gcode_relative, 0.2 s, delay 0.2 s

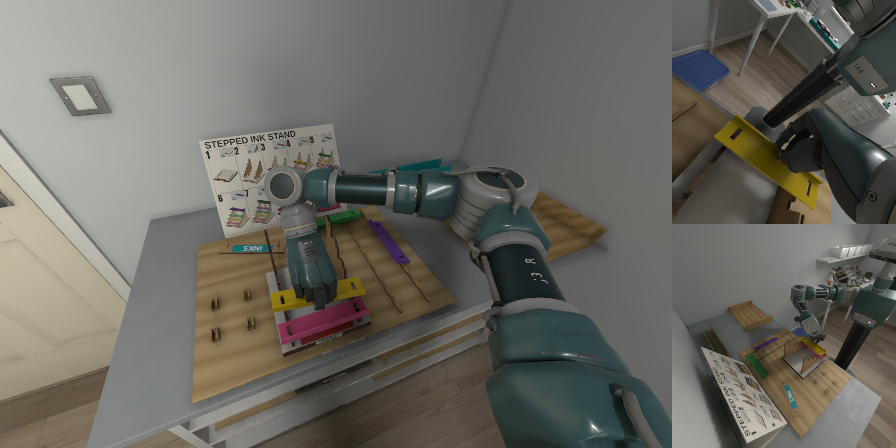R 422 -114 126, -1 1 -100, -100 -4 1, 0, tips 14 42 124, 22 56 125, 1 53 124, -10 41 58, -20 38 54. Base. Head -21 40. Camera 133 -34 559, 72 -27 -64, -36 -93 0

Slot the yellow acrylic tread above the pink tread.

G91 G1 X5.4 Y-0.6 Z-4.1 A-0.2 B-0.3 C0.7 S0.0
